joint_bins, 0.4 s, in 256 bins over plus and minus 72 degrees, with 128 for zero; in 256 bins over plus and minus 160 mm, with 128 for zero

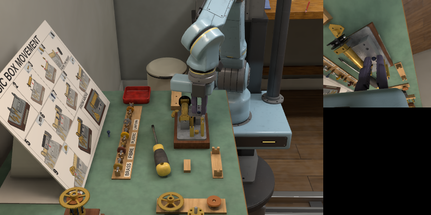R joints 12 17 -5 88 -25 90 -29, 519 -131 68, 0 0 -100, 26 97 0, 13. Torso joints 267. Base. Camera 1441 -172 641, -85 -6 -52, -5 100 -4

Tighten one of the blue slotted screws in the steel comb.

138 127 140 130 125 126 52 45 128 128 128 128
